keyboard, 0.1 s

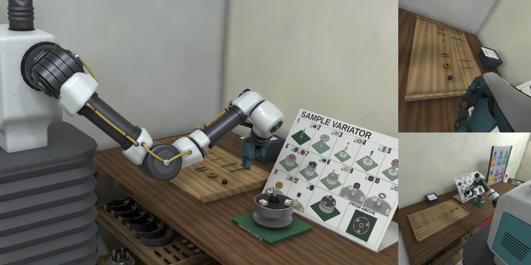R 163 641 1584, -13 99 3, 0 -3 100, 9, tips 18 29 107, 18 63 108, 6 44 67, -10 41 60, -21 40 54. Base. Camera 761, 1 32 95, 100 -4 0

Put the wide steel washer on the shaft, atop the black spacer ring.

> d13 r9 s23 e2 x9
